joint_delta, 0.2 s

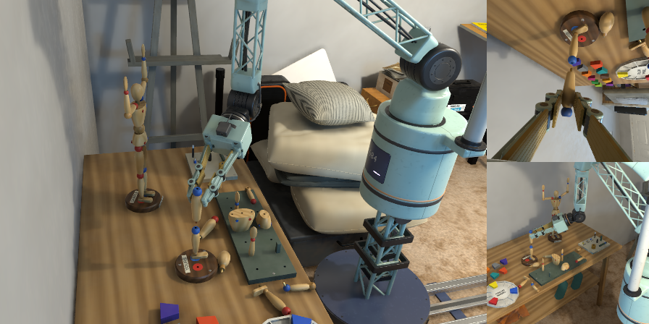R joints 4 54 127 123 64 0, 804 197 227, 54 72 -44, -80 60 0, 26. Torso joints 229. Camera 1000 1130 889, -27 -82 -50, -96 28 7

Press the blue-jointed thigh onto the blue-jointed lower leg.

R502504497494505503474
